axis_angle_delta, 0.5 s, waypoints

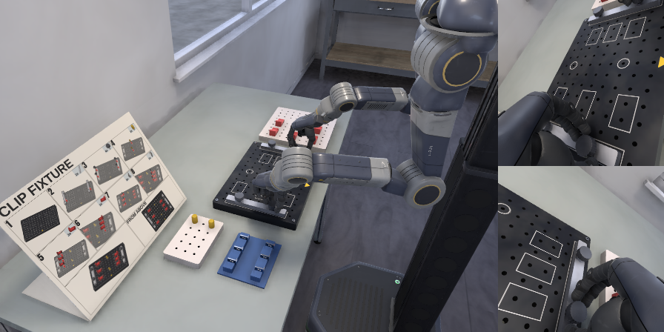R 386 -65 35, -2 0 -100, 97 -23 -2, 28, tips 15 25 124, 24 68 125, 6 68 125, -10 42 57, -22 41 51. L 389 237 35, -1 0 -100, -73 68 1, 27, tips 16 -26 124, 24 -68 125, 6 -68 125, -10 -43 56, -22 -41 51. Base. Camera 196 962 709, 28 -76 -59, -94 -35 1

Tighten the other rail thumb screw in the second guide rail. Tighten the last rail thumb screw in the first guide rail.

right position: 0.2 -0.1 0.0; rotation: 0.01 0.00 1.00 49.2; gripper: 2.9; thumb: 0.0 0.0 0.0; index: 0.0 0.0 0.0; middle: 0.0 0.1 0.0; ring: 0.0 -0.1 0.7; little: 0.1 -0.2 0.8
left position: 0.0 -0.1 -0.1; rotation: 0.00 0.00 1.00 49.0; gripper: 2.9; thumb: -0.1 0.1 0.0; index: 0.0 -0.1 0.0; middle: 0.0 0.0 0.0; ring: 0.0 0.3 0.9; little: 0.1 0.2 0.7
